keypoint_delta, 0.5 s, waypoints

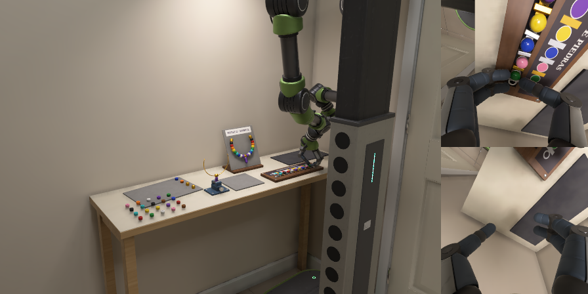R 541 551 1993, -1 100 8, -98 -3 22, 60, tips 0 -39 137, 12 38 139, -12 38 139. L 438 665 1875, 13 99 5, -71 6 70, 12, tips 0 15 129, 12 -15 131, -12 -14 131. Base. Camera 1487, 0 29 96, 100 1 0

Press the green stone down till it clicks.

R500500500496500501504500499t500500500i500500500m500500500 L500494501496499503503499497t500501500i500500500m500500500 B500500500
